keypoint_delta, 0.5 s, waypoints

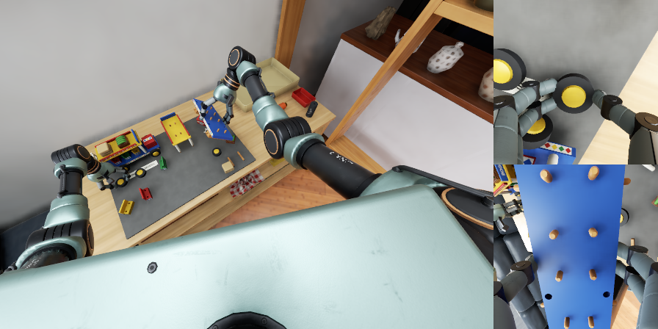R -135 512 469, -51 79 -35, 74 61 29, 81, tips 0 -49 145, 12 49 147, -12 49 146. L -588 717 278, 0 100 0, -62 0 -79, 38, tips 0 27 144, 12 -28 146, -12 -28 146. Base. Camera 1512, 0 89 46, 100 0 0

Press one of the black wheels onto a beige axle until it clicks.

R500499500512509504490492496t500544489i500464494m500464494 L590393565590496565572464533t500463481i500531489m500531488 B500500500
